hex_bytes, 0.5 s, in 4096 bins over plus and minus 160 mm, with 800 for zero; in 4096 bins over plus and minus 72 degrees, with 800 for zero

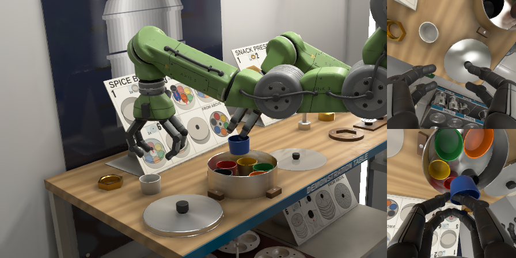R 93 428 1245, -49 86 13, -34 -5 -94, 0, tips 18 -7 146, 18 6 146, -18 5 145, -18 -5 145. L -108 417 1087, 0 100 0, 93 0 -36, 56, tips 19 36 137, 18 -36 137, -18 -36 137, -18 36 137. Base. Camera 562, -2 31 95, 100 6 0

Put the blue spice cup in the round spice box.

88FB0B84F7807DA757FFF8008008008008008008008008008008008008008008008008008008D3800800800800800800800800800800800800800800800
